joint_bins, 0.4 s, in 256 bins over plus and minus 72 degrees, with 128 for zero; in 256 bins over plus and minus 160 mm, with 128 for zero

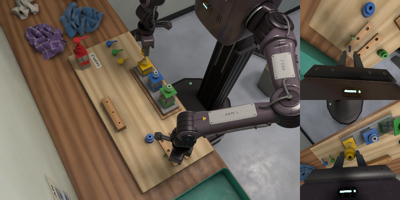R joints 120 28 -119 124 -65 14 22, 376 -93 225, 0 -1 -100, 34 94 0, 36. L joints 101 57 -124 92 -65 5 72, 485 351 115, 0 0 -100, -79 -61 0, 22. Torso joints 793. Base. Camera 770 558 1168, -26 -40 -88, -86 50 3

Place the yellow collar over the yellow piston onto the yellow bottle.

127 129 127 128 129 126 126 69 128 128 128 128 128 128 128 50 128 128 128 128
